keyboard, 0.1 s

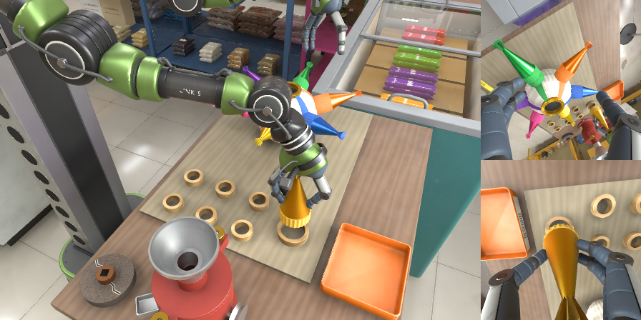R 106 567 476, 0 100 0, -90 0 44, 40, tips 0 -27 144, 12 31 147, -12 30 146. L 217 437 903, 2 95 -31, 50 -28 -82, 110, tips 0 64 145, 12 -63 146, -12 -63 146. Base. Camera 688, -2 69 72, 100 3 0

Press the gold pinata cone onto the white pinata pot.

R> d1 r10 w19 q1 x15 L> x1
